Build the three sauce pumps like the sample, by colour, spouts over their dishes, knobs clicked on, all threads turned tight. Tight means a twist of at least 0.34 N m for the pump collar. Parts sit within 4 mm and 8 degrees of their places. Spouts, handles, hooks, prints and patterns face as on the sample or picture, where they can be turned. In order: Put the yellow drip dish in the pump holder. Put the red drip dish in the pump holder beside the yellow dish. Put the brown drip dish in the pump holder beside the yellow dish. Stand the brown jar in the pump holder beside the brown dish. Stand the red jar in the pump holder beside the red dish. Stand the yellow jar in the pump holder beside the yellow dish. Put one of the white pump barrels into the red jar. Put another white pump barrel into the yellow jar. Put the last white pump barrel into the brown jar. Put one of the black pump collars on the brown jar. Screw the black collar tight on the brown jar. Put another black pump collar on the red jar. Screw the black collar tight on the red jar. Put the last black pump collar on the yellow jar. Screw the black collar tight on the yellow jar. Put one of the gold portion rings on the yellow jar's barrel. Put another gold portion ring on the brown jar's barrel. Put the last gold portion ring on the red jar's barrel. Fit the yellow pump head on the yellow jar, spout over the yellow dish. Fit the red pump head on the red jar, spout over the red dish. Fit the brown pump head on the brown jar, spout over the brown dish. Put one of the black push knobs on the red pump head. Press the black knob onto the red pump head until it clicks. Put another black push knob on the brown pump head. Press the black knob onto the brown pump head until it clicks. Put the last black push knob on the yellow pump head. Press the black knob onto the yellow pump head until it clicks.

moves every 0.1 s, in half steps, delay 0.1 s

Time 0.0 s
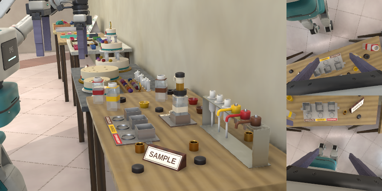C515 R416547585500600500505500400128e399493513 L437562661500600500495500600128e391509719

hold
B500500506
B500500521
L499500502 B500500538
B500500548
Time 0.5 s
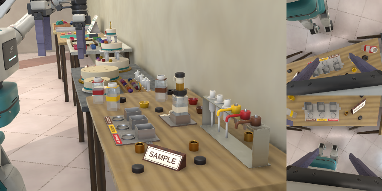C515 R416547588500600500509500400128e402493514 L435562665500600500491500600128e388509720

B500500548
R500500500 L500500500 B500500538
B500500520
B504500505
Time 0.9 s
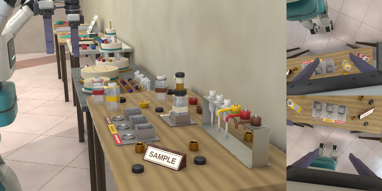C515 R418547598500600500522500403128e414493523 L426562677500600500478500597128e372509725

B512500498
B524500498
L504502500 B535500500
B544500501
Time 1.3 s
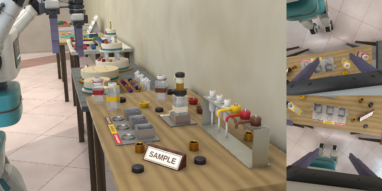C515 R425547599500600500522500402128e419493525 L433562678500600500478500598128e376509727

B552500501
B558500501
B562500500
B564500500
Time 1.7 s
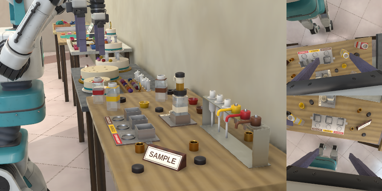C515 R452547606500600500522500403128e448493532 L460562684500600500478500597128e405509733

B563500501
B561500501
B558500500
B552500500
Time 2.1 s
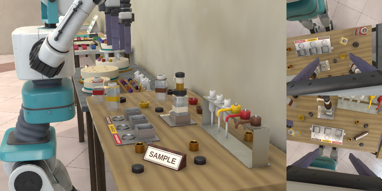C515 R479547612500600500523500403128e476493538 L487562691500600500477500597128e432509740

L500500500 B544500501
B535500501
B525500500
B514500500
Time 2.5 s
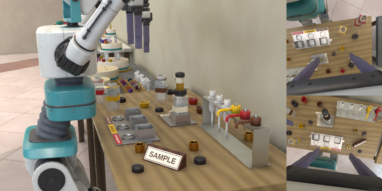C515 R494547616500600500523500403128e489493541 L502562694500600500477500597128e445509743

hold
hold
hold
hold
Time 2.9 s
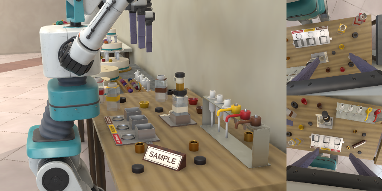C515 R496547616500600500523500403128e493493542 L504562695500600500477500597128e449509744

hold
R505508475500510500500 L498524508499500502500
R513516447500522500500 L495552516500500504500
R522524420500532500500e482530424 L496580523499500506500
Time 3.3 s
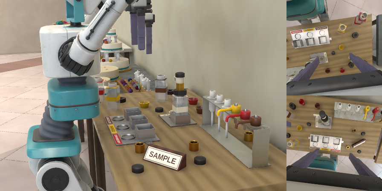C515 R497548612500600500517500402128e492494540 L504566696499600499477500597128e448510744

R526530397500540500500e473542408 L496600530498500508500
R528532386500546500500e470556401 L493610535498500511500
R528534382498548499500e467568406 L492614537498502511460
R529538380498548499500e463576413 L494618538498500508460
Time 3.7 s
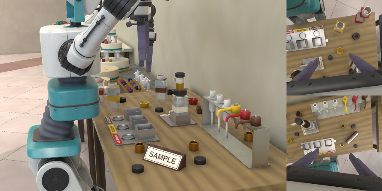C515 R503555589500600501485501401128e487504520 L502589703492600498477500597128e449519750

R530540383497548501500e463582422 L493616535498500508460
R529544389497544501500e464584435 L492610533499500509500
R525548403497540501500e466580447 L494600529500500507460
R518546431498528499500 L497576521500500504476
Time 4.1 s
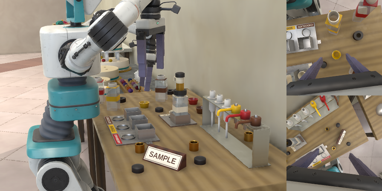C515 R508565564499600501452501412128e479522503 L501614711484599497478500597089e450530753

R509538461498514499500 L497550512499500502500
R505520484 L500524504
L502506501
R500500500
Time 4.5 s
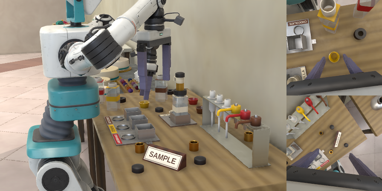C515 R510571557500600501444501417128e475533497 L501624713483598496478500597074e451535754

L500500500
hold
hold
L498520499
L498542499e511510497
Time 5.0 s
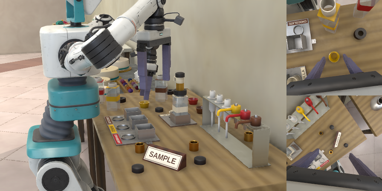C515 R510571557500600500444500417128e475533497 L501624713483599496478500597074e451535754

L500546500
R500500500500502500500 L500538500
L501522498
R500500500 L500508500
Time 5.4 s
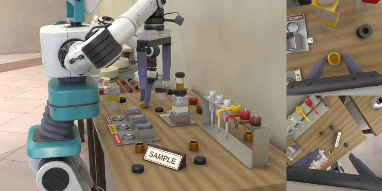C515 R510571557500600500443500418128e475533497 L500633713483598496478500597074e453538753

hold
L500498500500502500472
hold
hold
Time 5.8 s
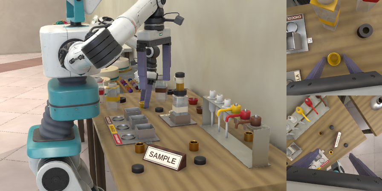C515 R510571557500600500443500418128e475533497 L500633713483598496478500598074e454538753

L500500500
hold
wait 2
L500500500500498500493
L500500500500498500504
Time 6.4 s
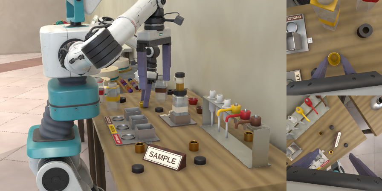C515 R510571557500600500443500418128e475533497 L500633713483598496478500598050e454538753

hold
hold
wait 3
L495480492
L487458483
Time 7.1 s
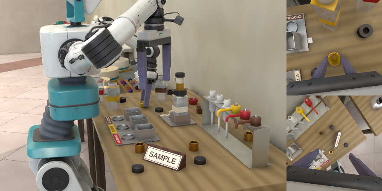C515 R510571557500600500443500418128e475533497 L500633713483598496478500597050e454538753

L469452458
L450454431e495474497
L439464415e505472491
L436474408e514474488
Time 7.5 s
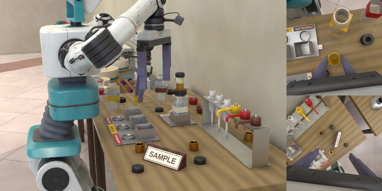C515 R510571557500600500443500418128e475533497 L490622699484599497478499597050e452532753

L439478403
L447480397
L458482391
L470480387
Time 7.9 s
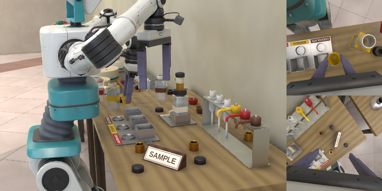C515 R510571557500600500443500418128e475533497 L479618680483599497478499598050e459528748

L483480383e581470415
L494484380497500501500e578474404
L503492381e573486397
L508504384e565498394
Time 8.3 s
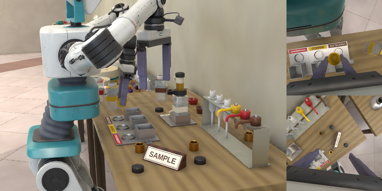C515 R510571557500600500443500418128e475533497 L476614654483599498478499598050e476522729

L508530400
L505552424
L505554456
L504544481
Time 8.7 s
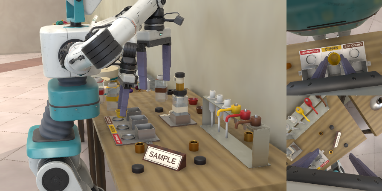C515 R510571557500600500443500418128e475533497 L476622635483598497478499598050e489525708

L503526495
hold
hold
hold
L503512499
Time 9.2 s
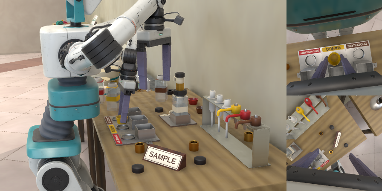C515 R510571557500600500443500418128e475533497 L477626634483598496478500598050e491528705

L503526499
L500528500
L500522500
L500512500
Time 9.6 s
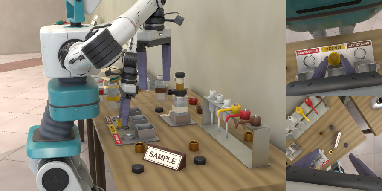C515 R510571557500600500443500418128e475533497 L477631634483598496478500598050e492531704

hold
hold
L500502500500500500515
hold
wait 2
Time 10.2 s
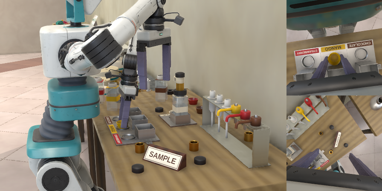C515 R510571557500600500443500418128e475533497 L477632634483598496478500598050e492532704

L500500500
hold
hold
hold
L500474500
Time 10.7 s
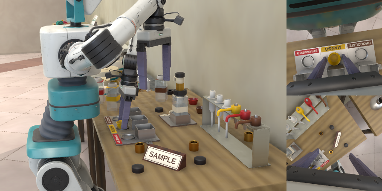C515 R510571557500600500443500418128e475533497 L477632634483598496478500598065e492532704

L506450506500502500508e487466513
L528442531500508496500
L553446555501514494500
L572462575501520494500
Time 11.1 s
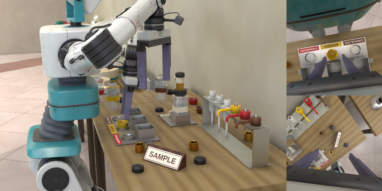C515 R510571557500600501443500418128e475533497 L483620640486599497484500599073e487525711

L582476586501522491500
L586486590502522489500
L586492590502524489500e468500551
L585496588502524489500
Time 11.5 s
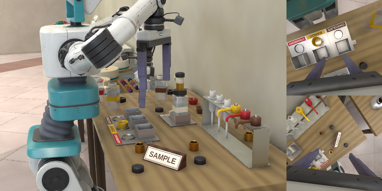C515 R510571557500600501443500418128e475533497 L502616660492600499501501600073e480525726

L587496589502522489500
L587498589502522489500
L587500589500524488500
L587502589500524488500e482516526
